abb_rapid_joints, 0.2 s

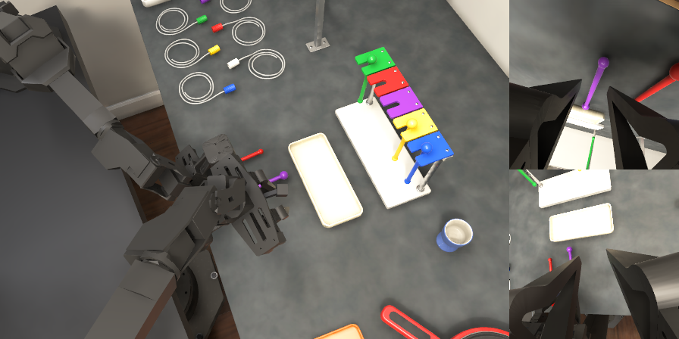R joints 44 -1 113 -26 43 -121, 411 -219 177, 53 10 -84, 2 -99 -10, 30. L joints 71 60 38 -31 67 77, 355 -105 40, 53 -9 -84, 7 100 -7, 31. Camera 311 -457 831, 13 42 -90, 89 -44 -8
T_ROB_R: MoveAbsJ [43.7,-0.6,112.5,-26.1,42.8,-120.6], vmax, fine, tool0;
T_ROB_R: g_MoveTo 30.1;
T_ROB_L: MoveAbsJ [71.5,60.3,38.5,-30.8,67.4,77.3], vmax, fine, tool0;
T_ROB_L: g_MoveTo 30.5;

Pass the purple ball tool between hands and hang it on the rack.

T_ROB_R: g_MoveTo 29.7;
T_ROB_L: MoveAbsJ [71.0,61.8,38.2,-30.6,66.4,77.3], vmax, fine, tool0;
T_ROB_L: g_MoveTo 30.4;
